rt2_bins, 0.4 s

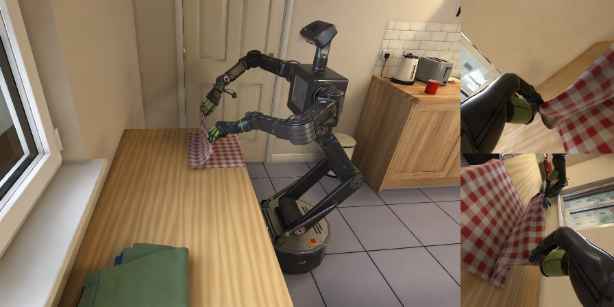R 544 -177 937, 59 12 -80, 3 98 18, 0, tips 14 57 117, 22 46 122, 3 59 127, -13 49 122, -28 52 109. L 539 139 938, 52 -6 -85, -84 9 -53, 0, tips 12 -53 119, 21 -54 125, 4 -59 126, -12 -50 122, -28 -52 109. Base. Camera 690 1320 1574, -17 -85 -51, -99 16 5

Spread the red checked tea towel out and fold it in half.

0 102 129 114 126 138 130 255 128 128 128 128 128 128 128 128 128 128 128 128 128 128 128 102 128 115 128 139 128 255 128 128 128 128 128 128 128 128 128 128 128 128 128 128 128 128 128 128
